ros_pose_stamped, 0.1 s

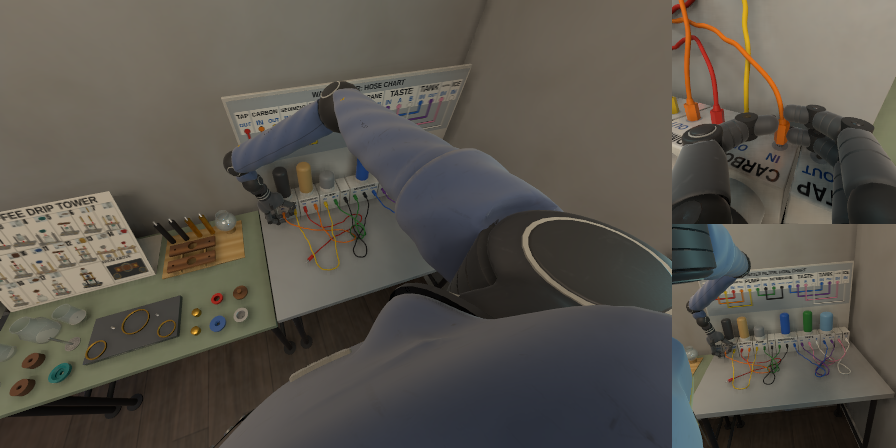R 833 -244 56, -7 -30 -95, 23 92 -31, 6, tips 0 -18 159, 15 8 162, -15 14 161. Base. Head -34 52. Camera 120 -47 904, 51 -35 -79, -57 -82 0
pose: {position: {x: 0.8329, y: -0.2442, z: 0.0558}, orientation: {x: -0.120, y: -0.980, z: 0.157, w: 0.018}}
gripper: {position: 0.0062}
thumb: {thumb_x: 0.0000, thumb_y: -0.0178, thumb_z: 0.1590}
index: {index_x: 0.0152, index_y: 0.0079, index_z: 0.1617}
middle: {middle_x: -0.0152, middle_y: 0.0139, middle_z: 0.1606}
base: {forward: 0.0000, left: 0.0000, turn_left: 0.000}
head: {pan: -0.601, tilt: 0.901}

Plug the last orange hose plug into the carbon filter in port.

pose: {position: {x: 0.8395, y: -0.2453, z: 0.0553}, orientation: {x: -0.128, y: -0.979, z: 0.154, w: 0.023}}
gripper: {position: 0.0000}
thumb: {thumb_x: 0.0000, thumb_y: -0.0018, thumb_z: 0.1500}
index: {index_x: 0.0152, index_y: -0.0060, index_z: 0.1527}
middle: {middle_x: -0.0152, middle_y: -0.0001, middle_z: 0.1536}
